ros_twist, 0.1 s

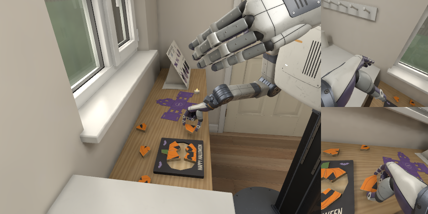R 387 -262 770, 29 21 -93, 62 -78 2, 37, tips 15 12 125, 16 85 126, 6 43 69, -10 41 62, -21 39 56. L 473 170 1268, 38 -66 -65, -89 -44 -8, 96, tips 15 12 123, 21 -106 124, 4 -106 125, -13 -107 122, -28 -104 102. Base. Camera 627 504 1355, -11 -85 -51, -99 15 -5

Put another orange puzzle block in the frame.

right_twist: {linear: {x: 0.117, y: 0.181, z: 0.035}, angular: {x: 0.00, y: 0.00, z: 0.48}}
right_gripper: {position: 0.022}
right_thumb: {thumb_x: 0.000, thumb_y: 0.000, thumb_z: 0.000}
right_index: {index_x: 0.000, index_y: 0.000, index_z: 0.000}
right_middle: {middle_x: 0.000, middle_y: 0.000, middle_z: 0.000}
right_ring: {ring_x: 0.000, ring_y: 0.000, ring_z: 0.000}
right_little: {little_x: 0.000, little_y: 0.000, little_z: 0.000}
left_twist: {linear: {x: 0.000, y: 0.000, z: 0.000}, angular: {x: 0.00, y: 0.00, z: 0.00}}
left_gripper: {position: 0.096}
left_thumb: {thumb_x: 0.000, thumb_y: 0.000, thumb_z: 0.000}
left_index: {index_x: 0.000, index_y: 0.000, index_z: 0.000}
left_middle: {middle_x: 0.000, middle_y: 0.000, middle_z: 0.000}
left_ring: {ring_x: 0.000, ring_y: 0.000, ring_z: 0.000}
left_little: {little_x: 0.000, little_y: 0.000, little_z: 0.000}
cmd_vel: {linear: {x: 0.000, y: 0.000}, angular: {z: 0.00}}
